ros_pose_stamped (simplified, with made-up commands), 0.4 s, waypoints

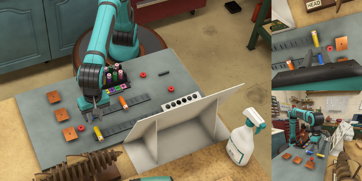R 829 -317 87, 10 2 -99, 17 -99 0, 29. Base. Camera 1774 -478 1411, -61 20 -77, 26 96 5
pose: {position: {x: 0.8288, y: -0.3173, z: 0.0870}, orientation: {x: -0.995, y: -0.085, z: -0.050, w: 0.005}}
gripper: {position: 0.0287}
base: {forward: 0.0000, left: 0.0000, turn_left: 0.000}

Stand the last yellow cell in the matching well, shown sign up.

pose: {position: {x: 0.8293, y: -0.3175, z: 0.0527}, orientation: {x: -0.995, y: -0.086, z: -0.051, w: 0.005}}
